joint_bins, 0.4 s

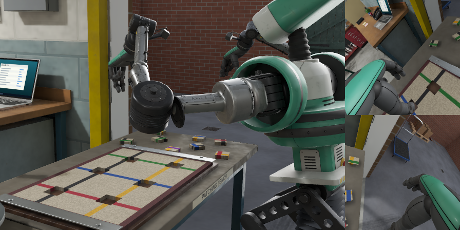R joints 106 73 -67 111 -110 93 -128, 522 -342 1076, 2 -1 -100, 95 -33 2, 96, tips 15 -12 123, 21 106 124, 4 106 125, -13 107 122, -28 104 102. L joints 85 64 -41 112 76 -93 35, 514 263 1075, -2 -5 -100, -99 11 1, 61, tips 15 -8 124, 24 -85 126, 6 -85 125, -10 -40 66, -22 -39 60. Torso joints 190. Base. Camera -411 1124 1248, 64 -74 -20, -76 -65 2

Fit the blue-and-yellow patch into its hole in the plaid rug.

134 129 123 128 130 127 128 255 128 128 128 128 128 128 128 128 128 128 128 128 128 128 128 142 79 92 83 146 156 94 163 128 128 128 128 128 128 128 128 128 128 128 128 128 128 128 127 128 128 128
